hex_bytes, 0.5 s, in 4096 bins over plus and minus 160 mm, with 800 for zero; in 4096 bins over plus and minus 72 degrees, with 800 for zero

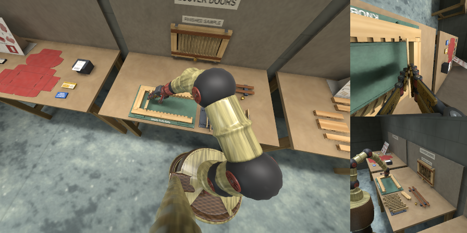R -189 767 500, -69 70 19, -69 -71 12, 5. Base. Head 11 66. Camera 846, 0 91 40, 100 0 0

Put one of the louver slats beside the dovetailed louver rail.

81F7E98BA80680B80BFF7800800800800800
